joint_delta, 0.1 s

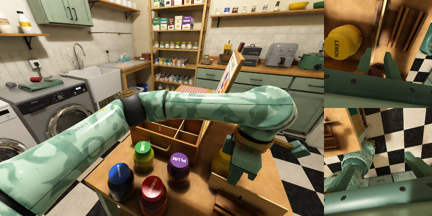R joints 18 127 13 125 164 -103 67, 349 -343 236, -5 0 -100, 0 -100 0, 110. L joints 106 2 -82 88 134 -122 31, 462 -54 121, 1 1 -100, -99 13 0, 28. Torso joints 230. Base. Head 25 30. Camera 196 38 449, 79 37 -50, 42 -91 0

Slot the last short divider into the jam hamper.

L453493493493435523482500 B500500500
